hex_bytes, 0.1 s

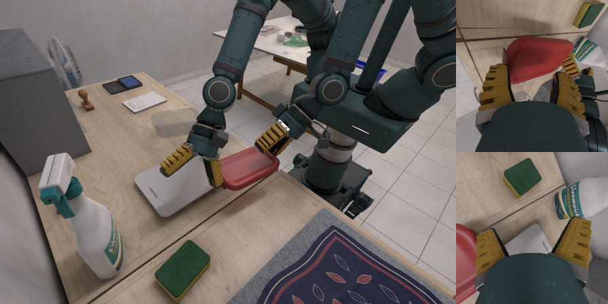R -66 387 343, -29 71 -64, -80 -54 -25, 85. L 116 383 455, -63 74 -24, -52 -63 -58, 63. Camera 502, 3 66 75, 100 -4 0

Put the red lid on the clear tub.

71486C79C7FB7E18340007208068208247E58314FF
